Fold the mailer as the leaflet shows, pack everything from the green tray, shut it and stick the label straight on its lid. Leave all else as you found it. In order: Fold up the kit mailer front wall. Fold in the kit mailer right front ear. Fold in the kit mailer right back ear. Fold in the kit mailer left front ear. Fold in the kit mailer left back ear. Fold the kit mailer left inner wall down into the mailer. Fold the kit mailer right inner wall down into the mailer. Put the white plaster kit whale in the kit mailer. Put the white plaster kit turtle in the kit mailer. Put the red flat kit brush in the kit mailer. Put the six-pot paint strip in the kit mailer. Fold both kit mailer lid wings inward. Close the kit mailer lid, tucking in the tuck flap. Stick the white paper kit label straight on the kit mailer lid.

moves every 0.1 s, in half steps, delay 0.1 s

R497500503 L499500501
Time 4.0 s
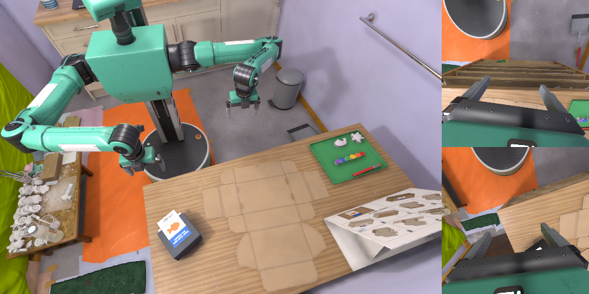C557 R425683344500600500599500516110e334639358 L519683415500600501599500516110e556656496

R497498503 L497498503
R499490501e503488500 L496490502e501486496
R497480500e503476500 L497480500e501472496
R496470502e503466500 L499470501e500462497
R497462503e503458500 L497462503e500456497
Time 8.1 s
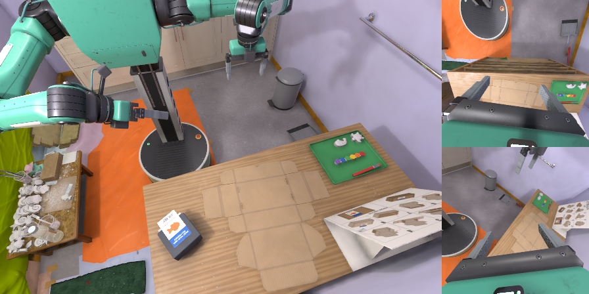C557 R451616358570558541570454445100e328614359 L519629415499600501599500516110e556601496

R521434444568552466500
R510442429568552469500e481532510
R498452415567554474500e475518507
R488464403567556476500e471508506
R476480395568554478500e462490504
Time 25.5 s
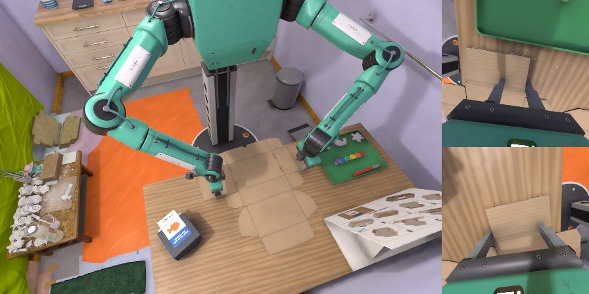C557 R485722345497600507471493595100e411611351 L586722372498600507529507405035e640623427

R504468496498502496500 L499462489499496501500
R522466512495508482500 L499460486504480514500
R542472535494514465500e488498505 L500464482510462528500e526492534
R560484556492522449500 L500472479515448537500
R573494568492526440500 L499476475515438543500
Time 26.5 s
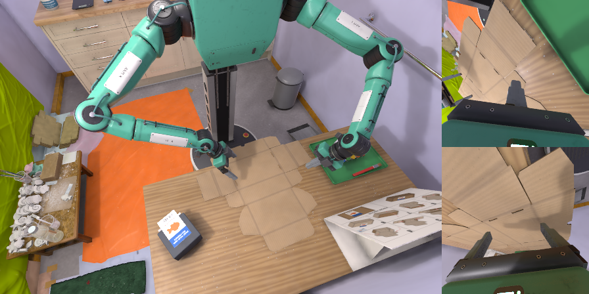C557 R511714366559579487504513599109e391631366 L587708362445584503571548449000e646627439

R564500560491522447500e519640584 L499486480513448536500
R561500560491524447500e529640596 L499486480513448536500
R551510551490520454500 L499484480514446539500
R535532536490512469500 L499482477515440543500e509530556
R518542522485508487500 L501486472515440540500e504530549
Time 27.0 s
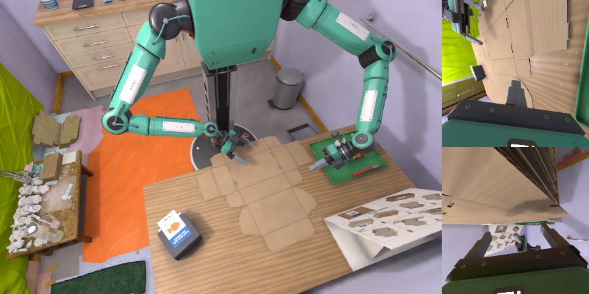C557 R528713381584543468529513595109e390664393 L588704356423560479563577493000e648633450

R506536511479508500500 L502498464512450535500
R499524504476510508500 L502512456508466524500e480552517
R495518503477510511500 L504530445503484511500
R494512500481508510500 L488532444498494509500
R496508499489506506500 L461518454492498515500e451570483
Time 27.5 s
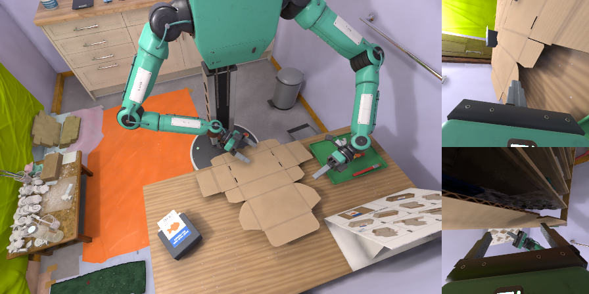C557 R531719385582535455536530588109e394675406 L590705344423543453537590521000e645643453

L441508464488500516500e442580493
L436506467488500516500e440570489
L439504467491500513500e451546480
R497508497 L440504468e466524475
R496508496508498497500 L456498474
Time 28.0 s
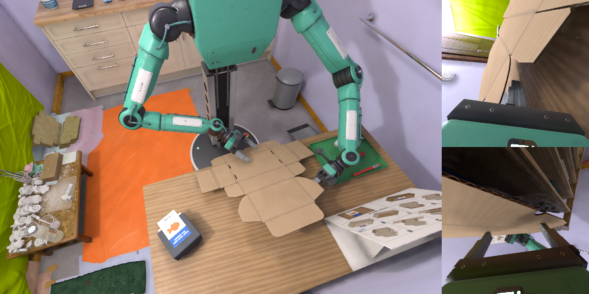C557 R531720385580535452537535586109e395676407 L577708333418527450523596513000e630660446

R496510496521494489500 L478494488
R495512493529494486500 L493494499500500500500
R494516495535496485500
R493520493539498486500
R493524493542498486500
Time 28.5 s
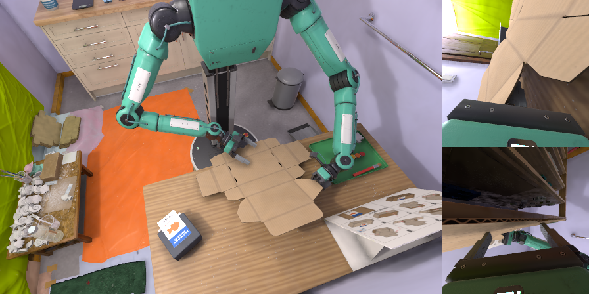C557 R531720384586534462535514592109e392675408 L571707330418526450522597513000e627661443

R494526495533498490500
R494522500520500496500
hold
hold
hold
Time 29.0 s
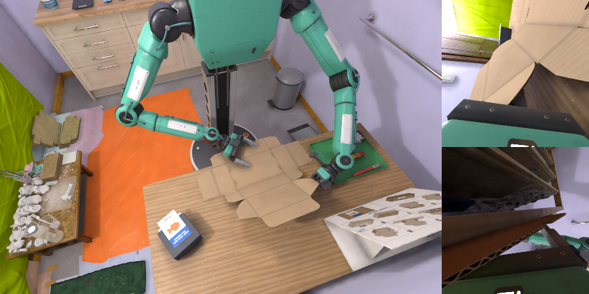C557 R531720383589533468534497594108e391675410 L571707330417526450522597513000e627661443

L491478516504516496500
L486456533505534491500
L481444548506542484500
L477446562509544478500
L470454572510538468500e551430503
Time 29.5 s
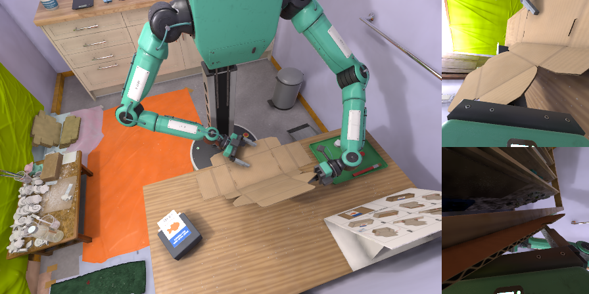C557 R531720383589533468534497594108e391675410 L569698338410534472533594509000e632653440

L468468578509528463500e555428514
L465484584508520461500e551434521
L464502583505516461500
L463520580505512464500
L466534574504508469500
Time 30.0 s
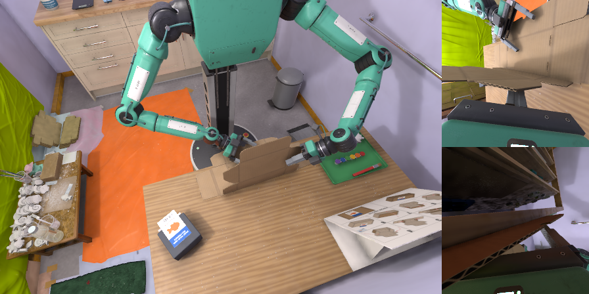C557 R531720383589533468534497594108e391675410 L560693360424565493565576504000e643635440

L472550561502506477500
L478562545503504484500e507506519
L487564523502502491500e501514514
L493558505500502494500
L496538499500500497500
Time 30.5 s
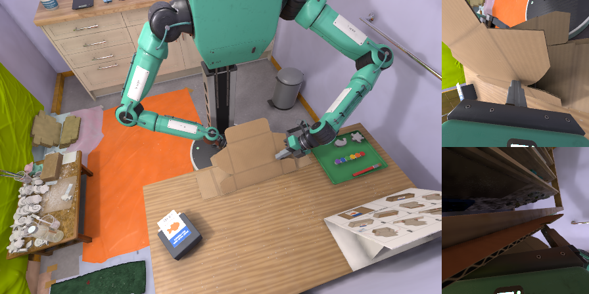C557 R531720383589533468534497594109e391675410 L555706372435576497576565503000e643634440

hold
hold
hold
hold
hold
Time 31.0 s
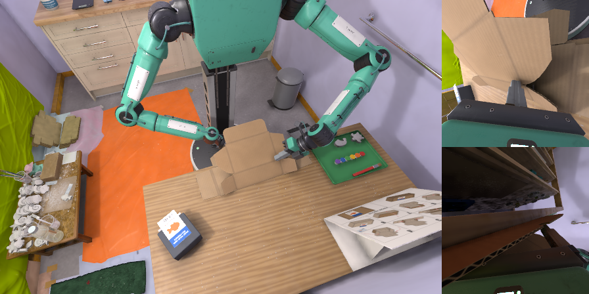C557 R531720383589533468534497594108e391675410 L555709372436577498576564503000e642636439

hold
hold
hold
hold
hold
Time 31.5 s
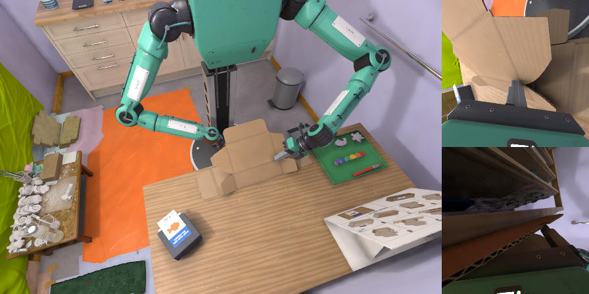C557 R531720383589533468534497594108e391675410 L555709372436577498577564503000e642636439

hold
hold
hold
hold
L500508497
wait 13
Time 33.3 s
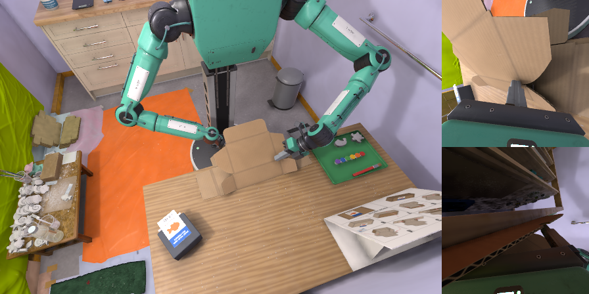C557 R531720383589533468534497594108e391675410 L555709372436577497577564503000e642636439

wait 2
L501502496
L504468490500500503500
L509432478500498508500
L517422457498496517500
L526438435497494524500
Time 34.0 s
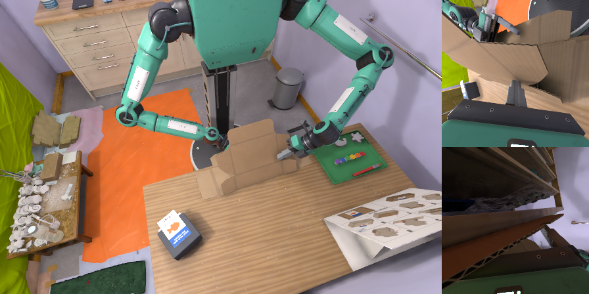C557 R531720383589533468534497594108e391675410 L557699369432574497574568504000e644634440

L532464416496492534500e495524512
L534484407497488540500e482542505
L541504416498484533500e479544503
L549516434501484517500e486528501
L573510472509486487500e519478512
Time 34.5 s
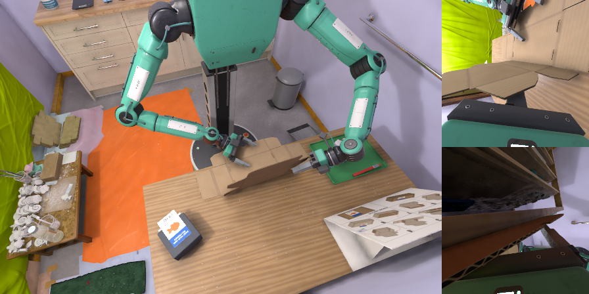C557 R531720383589533468534497594108e391675410 L567693347415551487550586508000e640640438

L597500512519488458500
L601496537521490444500
R495522503 L585502552519492442500
R495510503 L548512575512492444500
R495494503 L514520598503494446500e543444563
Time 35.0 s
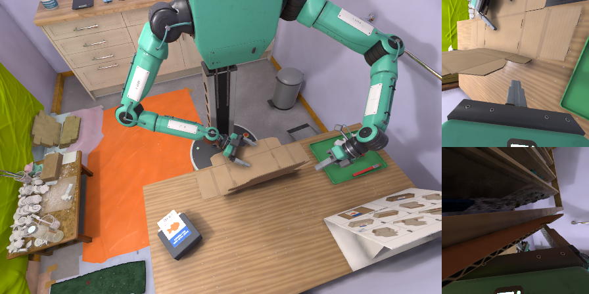C557 R531720383589533469534496594108e391675410 L591694354444582490578556526000e648625441

R496478502 L492524614498496448500
R497470500 L486522611499496453500
R496482502 L488516570498498472500
L494506524
R499504499501500499500
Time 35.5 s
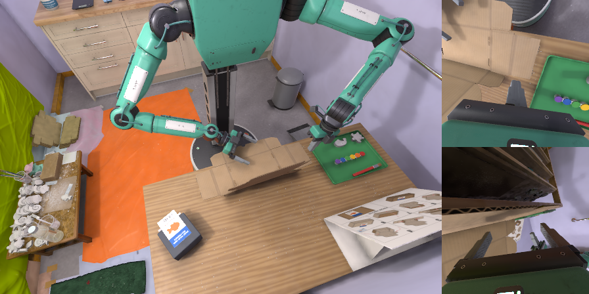C557 R530715384589536470535492593109e390671403 L591698377479597487593524529000e655616451

hold
hold
L496502502
R494504500 L494504500
L493506499501500499500
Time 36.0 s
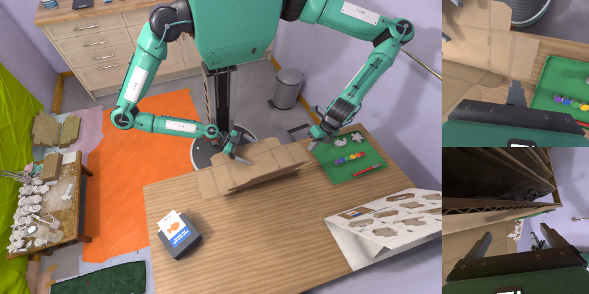C557 R531715383589535470535492593109e390671403 L591698377479597488593524529000e655616451

L494504500
hold
R496504502
hold
R497504519500508500460e528514493 L496502502500500500540
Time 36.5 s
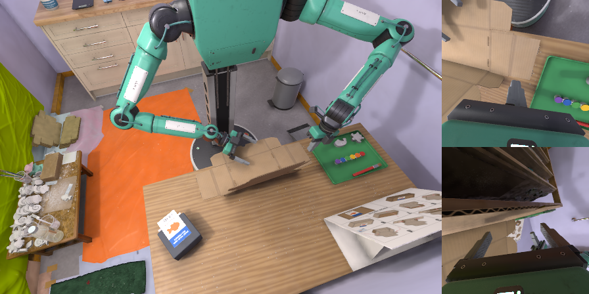C557 R530715383589535470535492593109e389671403 L590699377479597488593524529000e654616450

R499508552497522503460 L496502502500500500540
R497508581497532506460 L489510501500500494540
R497508591496536507460e551566584 L475530504499498483540
R498512587496536507460 L462546504500496476540
R502518579497534506460 L457552500501496474540
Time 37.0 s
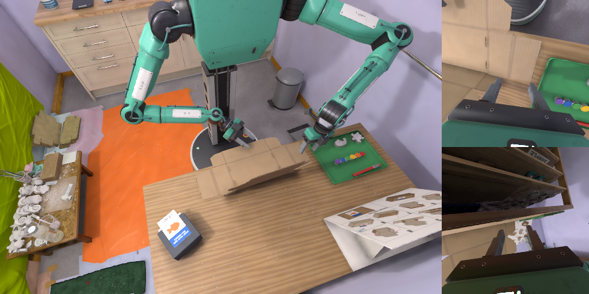C557 R530716401577538449556496583037e392679417 L587703378487598487594516530070e653617447

R506532562497530506472 L462554498501496474500
R516554539499524504500e581546572 L467556498500498482500e479526473
R522564514499520504500e582538546 L474558499501498490500e484524488
R522556490500514503500 L486556498e493524505
R520536475500508503500 L490548499
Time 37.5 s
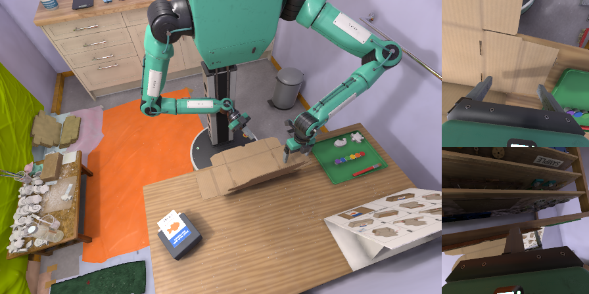C557 R535727412561541432574500567000e406690438 L579718377504599489595500532100e643626433

R515514462 L494538500
R509496463500500500500 L497524500499502499500
R504484474 L497526500
R502474489
R500466494
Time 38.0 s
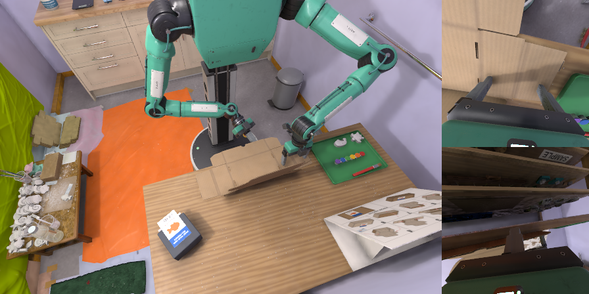C557 R538727404559541431576501566000e411691436 L579722377504599488595500532100e641630432

R501458493e524510494
R502452486e526510489
R504448474e530510484
R509448460e538508478
R515458447e545508471
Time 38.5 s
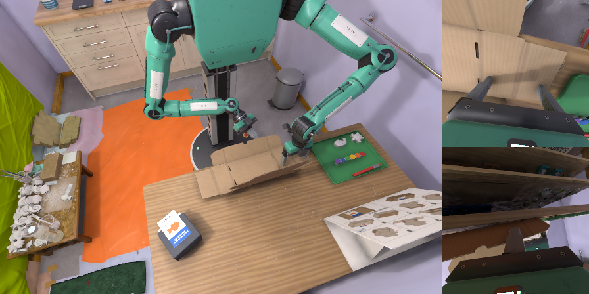C557 R540715400559542431575501566000e411691433 L579722377504599488595500533100e641630432

R519472437e550508465
R520492432e552508463
R520510429e550508465
R515524441e547508475
R509534463e540508488
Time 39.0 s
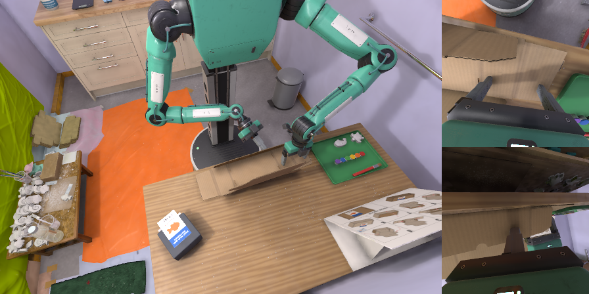C557 R545712385559542431575501566000e416691423 L579722377504599488595500533100e641630432

R505532480e537508498
R500524492e533510502
Re530510503
hold
hold
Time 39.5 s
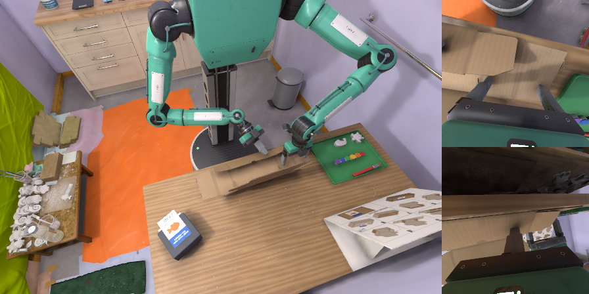C557 R546714381560540430575501566000e417691421 L579722377504599488595500533100e641630432

hold
hold
hold
hold
hold
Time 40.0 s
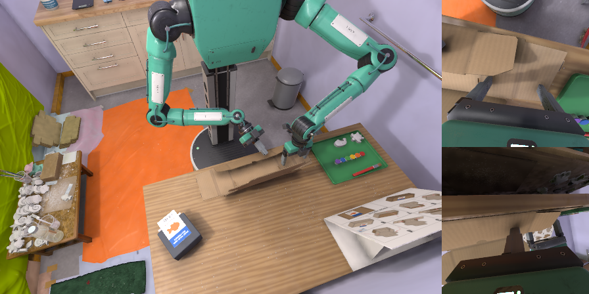C557 R546714381560540430575502566000e417691421 L579722377504599488595500533100e641630432

hold
hold
hold
hold
hold
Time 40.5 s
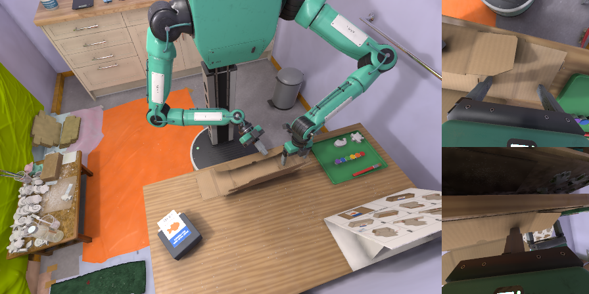C557 R546714381560540430575502566000e417691421 L579722377504599488595500533100e641630432

hold
hold
hold
hold
hold
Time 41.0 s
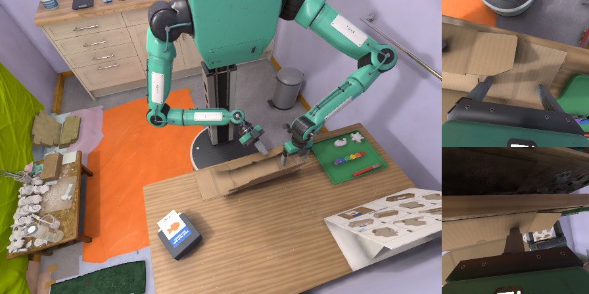C557 R546714381560540430575502566000e418691421 L579722377504599488595500533100e641630432

R489492525
R480472555
R472484577e504510544
R463508580504500498500e496506547
R438520552518498498500e466492526
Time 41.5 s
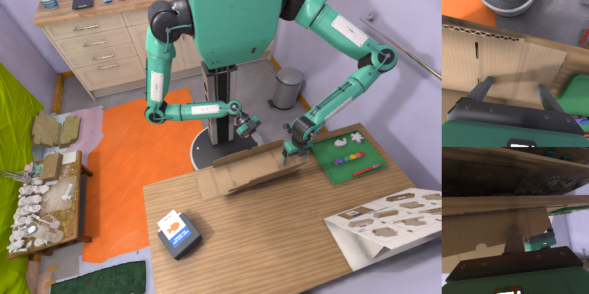C557 R542711394560541431575501566000e414691427 L579722377504599488595500533100e641630432

R410520516535496497500e436474491
R392518489549496496500e416454459
R387514477556496497500e410434438
R391512472559492497500e413418420
R398514470562492497500e423406409
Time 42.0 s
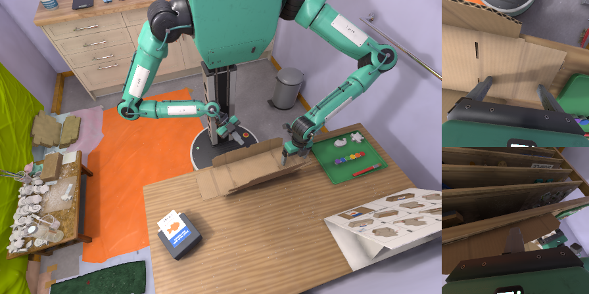C557 R516714396563563454573473563000e389678422 L579722377504599488595500533100e641630432

R409514470562494497500
R419512471559494497500
R432512471552494496500
R446512473542496498500
R455514476537496498500
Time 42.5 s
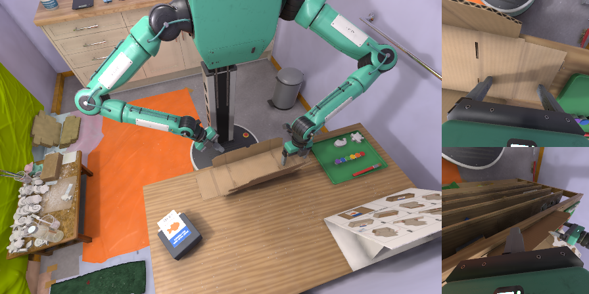C557 R494716388566575495569442543000e368647401 L579722377504599488595500533100e641630432

R453514477534496498500e510452447
R457518467533496500500e512472460
R466522454533496500500e517506481
R477520447530496497500e522528490
R494504444517498496500
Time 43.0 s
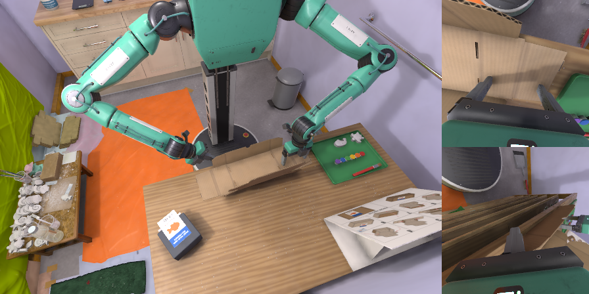C557 R484720379567572519567431526000e367635392 L579722377504599488595500533100e641630432

R515490438
R536482441
R553484453
R568488475
R575496497
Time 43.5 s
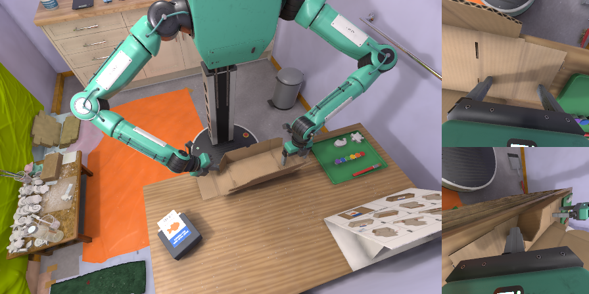C557 R493716365567570523566429523000e374640386 L579722377504599488595500533100e641630432

R571508520501500499500
R560516535e555528469
R541524547
R524524545
R509516526
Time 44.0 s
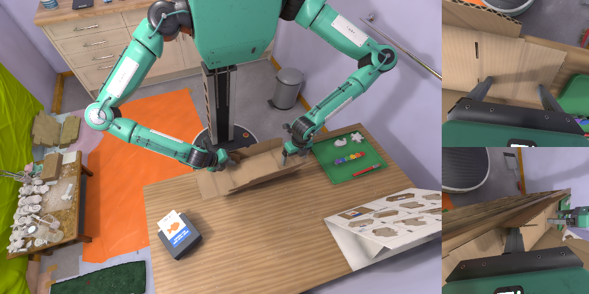C557 R509719373568570523566429522000e385647381 L579722377504599488595500533100e641630432

R500508508
hold
hold
hold
hold
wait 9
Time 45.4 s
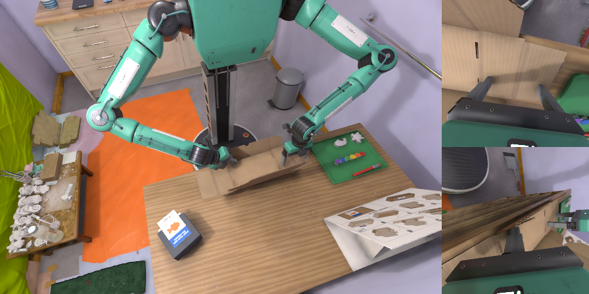C557 R510720375568570522566428523000e386648381 L579722377504599488595500532100e641630432

R473492468
R450480436
R428484428
R418498432
R425508422500500503500
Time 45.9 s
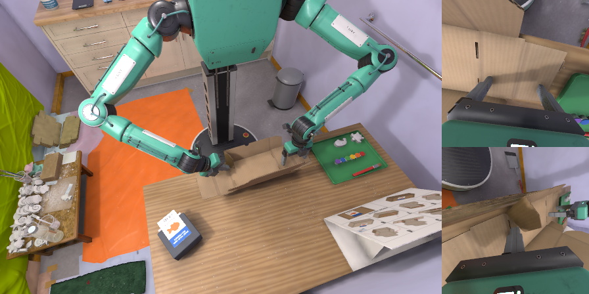C557 R499716363568570523566428522000e381644382 L579722377504599488595500532100e641630432

R440512408499500507500
R463508392496500513500e535488458
R485504388494500516500
R510506402492500515500
R526512426492502506500
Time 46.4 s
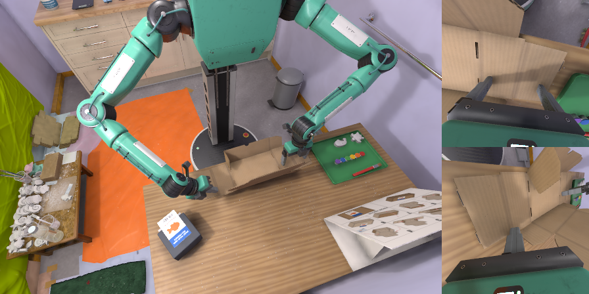C557 R489717337561576521572436525000e383641378 L579722377504599488595500532100e641630432

R538518467495502490500
R540520506499502480500
R519510541498504482500
R501494562495504488500
R511492577494502492500e474488514
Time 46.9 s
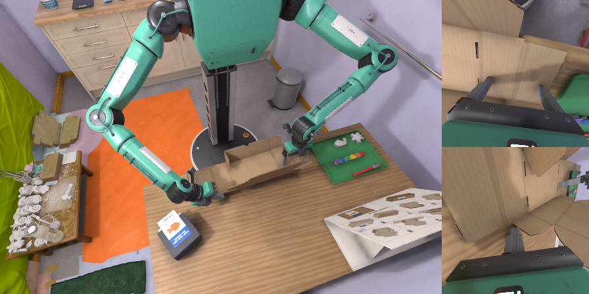C557 R495718335569571516567430525000e388646377 L579722377504599488595500532100e641630432

R531494576493502493500
R547494561493504496500
R556500545491504498500
R564508525486506495500
R566516508481508491500
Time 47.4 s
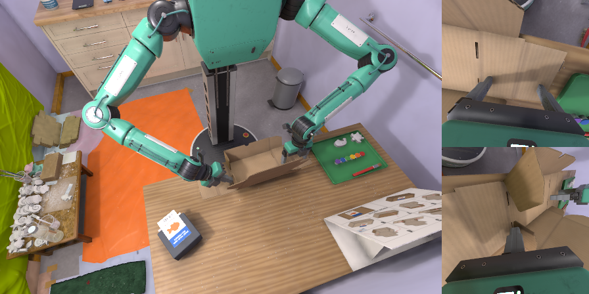C557 R507717351572569507565430529000e384645380 L579722377504599488595500532100e641630432

R559520488480508490500
R548520476481508491500
R526514480488506495500
hold
hold
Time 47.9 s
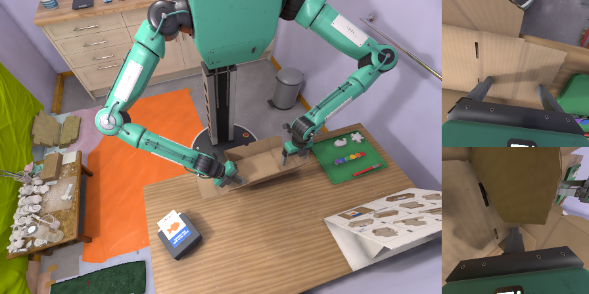C557 R519720349576564492562431536000e392652379 L579722377504599488595500532100e641630432

hold
hold
hold
hold
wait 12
R493504499503498500500
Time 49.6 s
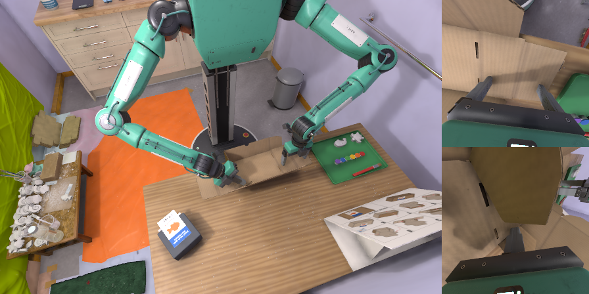C557 R519720349576564492562430536000e392652379 L579722377504599488595500532100e641630432

R464494511512494505500
R433484521522490509500
R417480512521490513500
R418480499511494515500e471452490
R438476501494502519500e478446483
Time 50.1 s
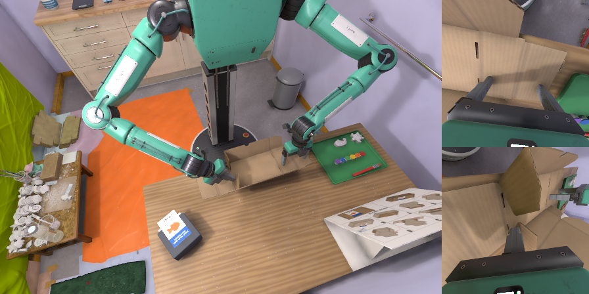C557 R505716352571570504566431530000e384645380 L579722377504599488595500532100e641630432

R461470511479508521500
R474466517470510524500 L499526501500500500500
R477466525465512527500e501524514
R482466532459516531500
R491468540455518532500
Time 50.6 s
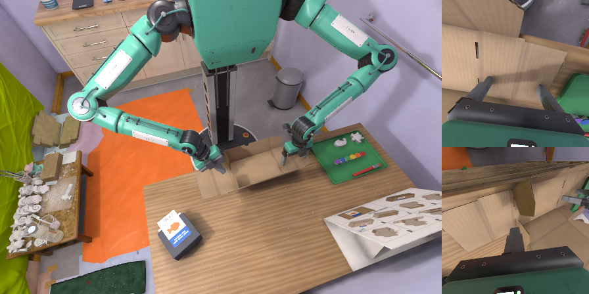C557 R496706357553583480582457538000e376636382 L579722377504599488595500532100e641630432

R498472547454520534500
R505486558454520534500
R511500566456518531500e620610489
R508504548471512520500
R502504518489504509500
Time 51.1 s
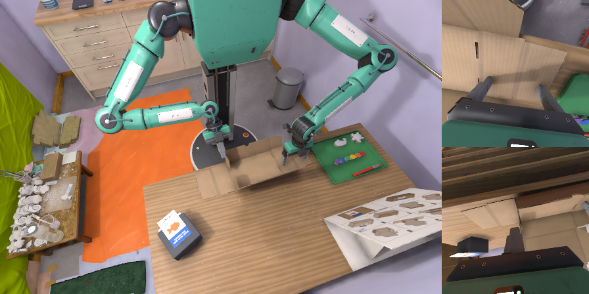C557 R497701372523576440594498533000e389655384 L579722377504599488595500532100e641630432

hold
hold
R499506499500500500500
hold
R500506500500500500540
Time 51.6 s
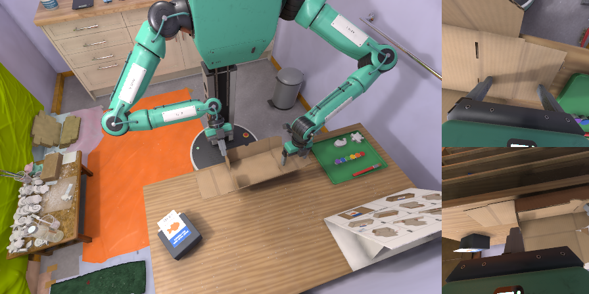C557 R497701373520575437595501532000e392658384 L579722377504599488595500532100e641630432

R499508501500500500540
R496508504500498500540
R496510504500498500529
R500520497
R507542474
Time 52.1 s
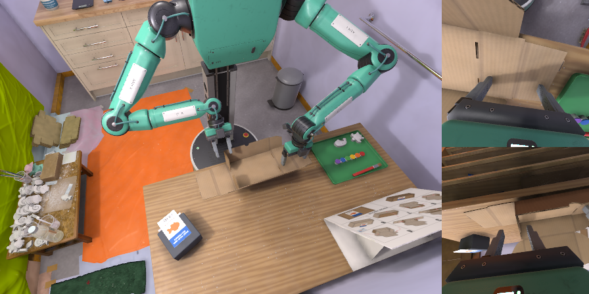C557 R497702374521575437595501533050e392658384 L579722377504599488595500532100e641630432

R514558454
R515564447
R514558451e544518483
R512544460
R509528465
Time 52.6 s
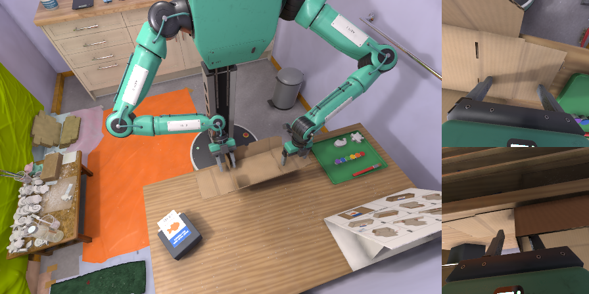C557 R501716362520575437595501532050e396660384 L579722377504599488595500532100e641630432

R508512467
R507508466
R509510463
R505512470
R502512483
